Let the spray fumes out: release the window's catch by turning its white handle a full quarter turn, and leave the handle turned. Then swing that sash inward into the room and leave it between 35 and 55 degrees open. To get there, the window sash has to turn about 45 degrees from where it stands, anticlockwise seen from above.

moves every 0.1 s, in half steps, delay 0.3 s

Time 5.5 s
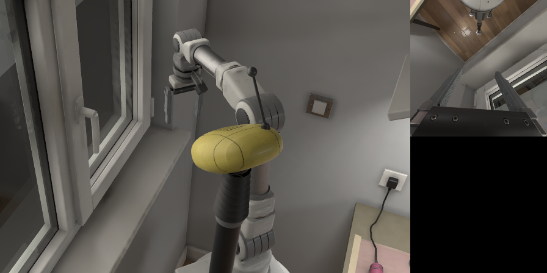C542 R504762557500600500410500457080e544692481

hold
R497498497501498502500
R493494490503496503500
R484484477504488507500
R474474466507482512500
R465466453512476518500
R458462443513472520500
R453458437515468521500
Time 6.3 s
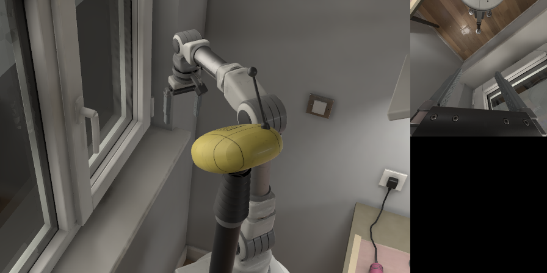C542 R502761555498600502411499454080e545692479

R453456437515466521500
R453456437514468523500
R453454437514468523500
R451454437514468523500
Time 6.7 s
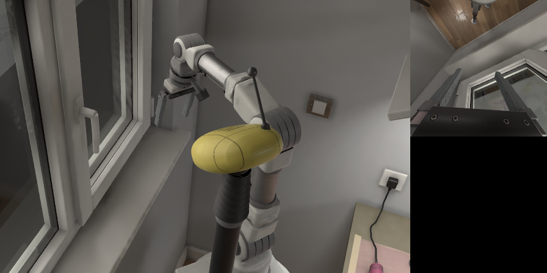C542 R494754545484598508422493438080e551691468

R453454437514468523500
R452456433514468523500
R454454433514466523500
R454454433514466523500
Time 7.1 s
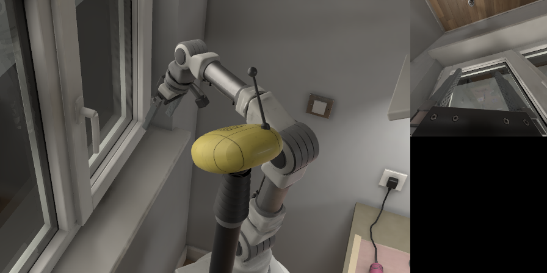C542 R485745532468594513439490422080e559693457

R454454435514468523500
R452454433514468523500
R452454433514468523500
R457456438515470521500
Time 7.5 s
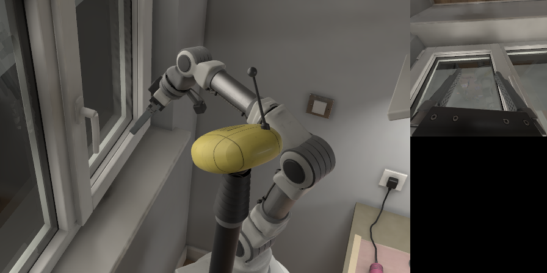C542 R476736519451586513459491409080e567695451

R462460444513472520500
R471468455508478515500
R479478469506484510500
R488488484503492505500
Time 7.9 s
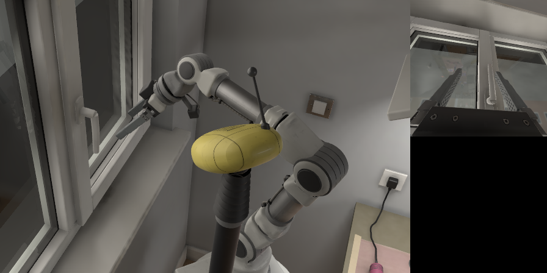C542 R467727506436577510480496402080e573697449

hold
hold
R500500500
hold
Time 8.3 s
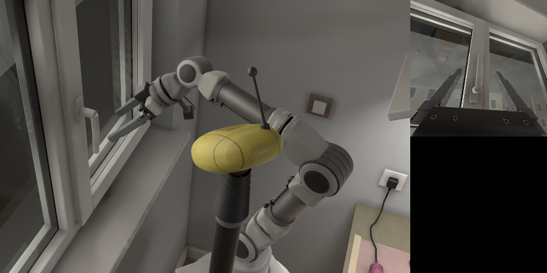C542 R463722500430571506492500400080e575698449

R500502500500500500491
R494510500
R484520500500500500488
R468538502
R458552503500500500491
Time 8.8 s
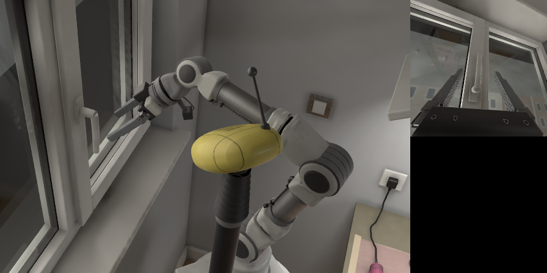C542 R462722499430571505492500400071e575698449

R451560503
R450558501500500500491
R454550500
R462542502499500502491
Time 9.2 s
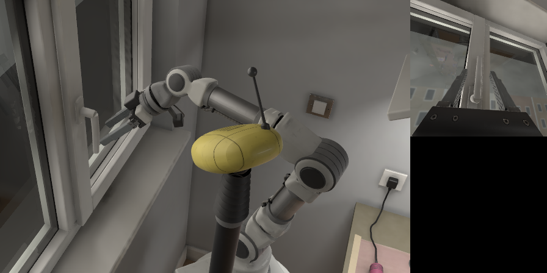C542 R456730500430571505492500400054e573697451

R475526501
R485516502
R494506500
hold
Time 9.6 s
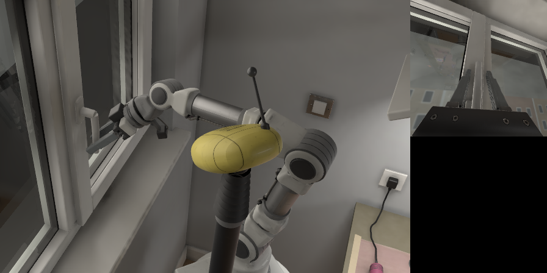C542 R447740500430571505492500400036e568695455

R500500500
R500500500500500500464
hold
hold
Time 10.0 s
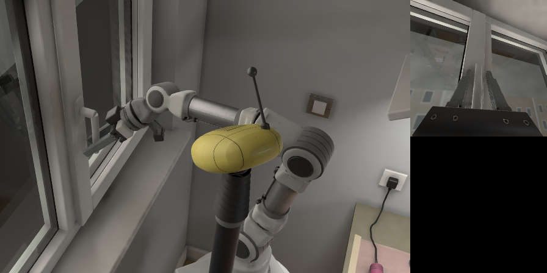C542 R446741500429571505492500400036e566694456

hold
hold
hold
hold
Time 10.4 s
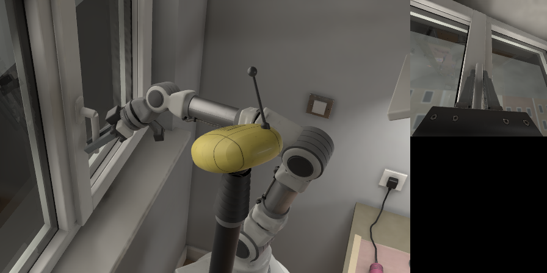C542 R446741500429571505492500400017e566694456

Re506500508
Re510500517
R501500498500500500500e512500524
Re512498524
Re512498524
R501500502504500499500
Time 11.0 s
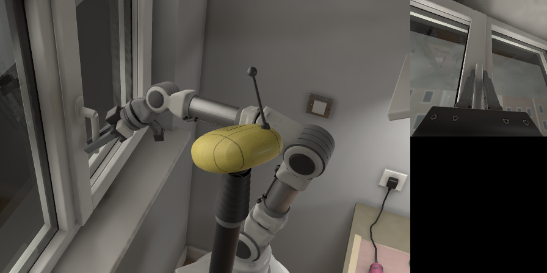C542 R446741500429571505492500400017e567694458

R502498507509500496500e505502512
R507498519521500493500
R512496532534500489500
R516494546544500485500
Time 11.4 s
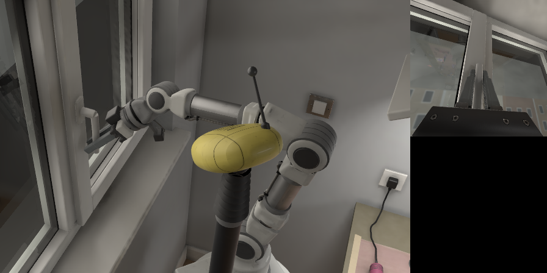C542 R446741501430571506492501400017e569694462

R519490557548500484500
R520486562550500483500
R520480562550502483500
R521474560550502483500
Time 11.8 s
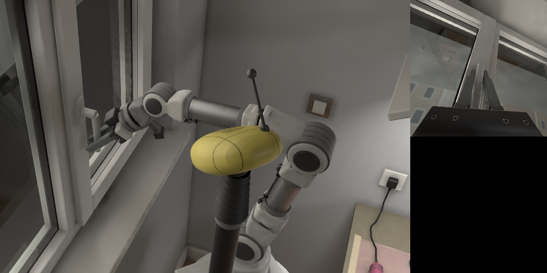C542 R447741503434573518493518402019e569694462

R519470557550502483500
R518464555550500485500
R518460553550500485500
R517456550550500485500e495500488
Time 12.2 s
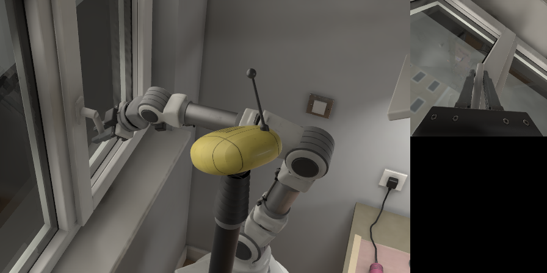C542 R450739511442572538496545411019e568694458

R516452546550502485500e500498500
R513448541548500484500e502498509
R513444537547500486500e503498513
R512442532549500487500e503498513
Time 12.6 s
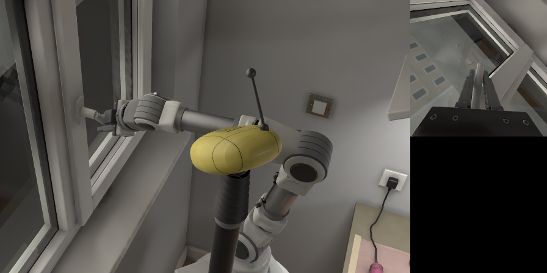C542 R452735517448564557503568427018e567695455

R511438526549500487500e503498511
R509438521549500487500e501498511
R508436517549498487500e501498511
R505434512549498487500e501498511
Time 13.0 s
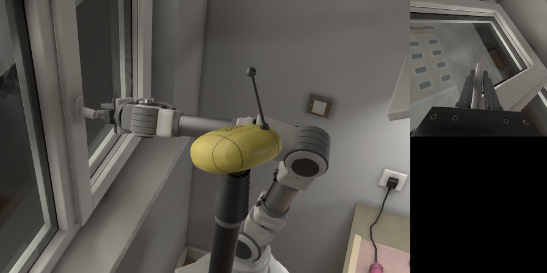C542 R454729523455551573510584447017e567694457

R505424505549498487500e499500510
R502428499544498490500e498500508
R502434494538498492500e500498506
R500444492526498495500e500498506
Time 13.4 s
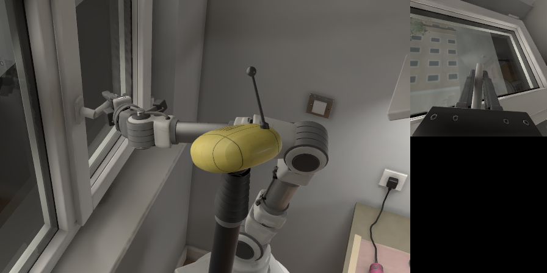C542 R455722526459533585519594473017e566694460

R499452489519498497500
hold
R499460489510498501500
hold
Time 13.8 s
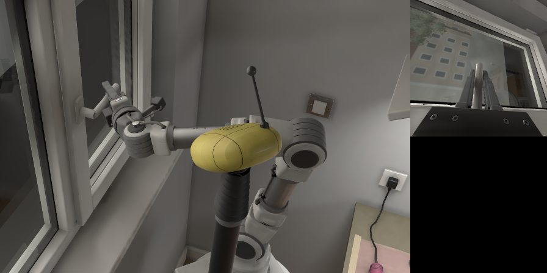C542 R455716527461518590526596492017e565693462

hold
R507468490505494504500
R516474488503492505500
R537480485501486504500
R558486485499480504500
R579488485499472504500
